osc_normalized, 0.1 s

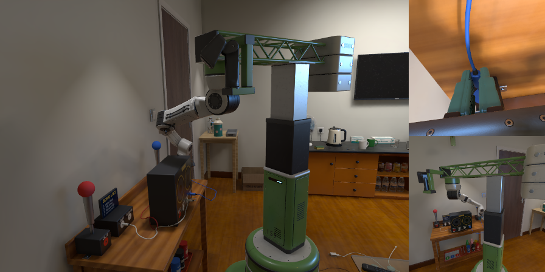R 289 -575 809, 27 -26 -93, 70 71 0, 13. Base. Camera 940 788 1376, -54 -82 -20, -83 55 -3

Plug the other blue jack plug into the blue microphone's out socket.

[0.014, -0.011, -0.001, 0.000, 0.000, 0.000, 1.00, 0.000, 0.000, 0.000]
